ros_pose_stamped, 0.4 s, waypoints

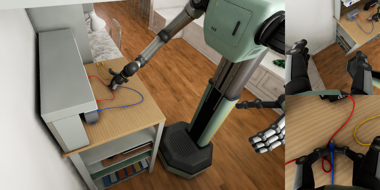R 615 -330 7, 55 -36 -75, -41 -90 13, 6, tips 0 -14 129, 23 103 129, 0 10 132, -23 104 128. L 386 404 414, 65 -34 -68, -56 -82 -13, 126, tips 0 76 145, 23 -74 147, 0 -74 147, -23 -74 147. Base. Camera 788 517 783, -32 -63 -71, -91 41 5
right_pose: {position: {x: 0.6152, y: -0.3303, z: 0.0070}, orientation: {x: 0.919, y: -0.176, z: 0.326, w: 0.135}}
right_gripper: {position: 0.0063}
right_thumb: {thumb_x: 0.0000, thumb_y: -0.0138, thumb_z: 0.1294}
right_index: {index_x: 0.0230, index_y: 0.1028, index_z: 0.1291}
right_middle: {middle_x: 0.0000, middle_y: 0.0102, middle_z: 0.1316}
right_ring: {ring_x: -0.0230, ring_y: 0.1039, ring_z: 0.1279}
left_pose: {position: {x: 0.3858, y: 0.4042, z: 0.4142}, orientation: {x: 0.866, y: -0.296, z: 0.398, w: 0.061}}
left_gripper: {position: 0.1261}
left_thumb: {thumb_x: 0.0000, thumb_y: 0.0758, thumb_z: 0.1449}
left_index: {index_x: 0.0230, index_y: -0.0741, index_z: 0.1465}
left_middle: {middle_x: 0.0000, middle_y: -0.0741, middle_z: 0.1465}
left_ring: {ring_x: -0.0230, ring_y: -0.0741, ring_z: 0.1465}
base: {forward: 0.0000, left: 0.0000, turn_left: 0.000}

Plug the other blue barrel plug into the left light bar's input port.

right_pose: {position: {x: 0.6103, y: -0.3281, z: 0.0328}, orientation: {x: 0.920, y: -0.173, z: 0.323, w: 0.136}}
right_gripper: {position: 0.0000}
right_thumb: {thumb_x: 0.0000, thumb_y: 0.0060, thumb_z: 0.1152}
right_index: {index_x: 0.0230, index_y: 0.1039, index_z: 0.1283}
right_middle: {middle_x: 0.0000, middle_y: -0.0198, middle_z: 0.1062}
right_ring: {ring_x: -0.0230, ring_y: 0.1031, ring_z: 0.1286}
left_pose: {position: {x: 0.3862, y: 0.4039, z: 0.4142}, orientation: {x: 0.866, y: -0.296, z: 0.398, w: 0.061}}
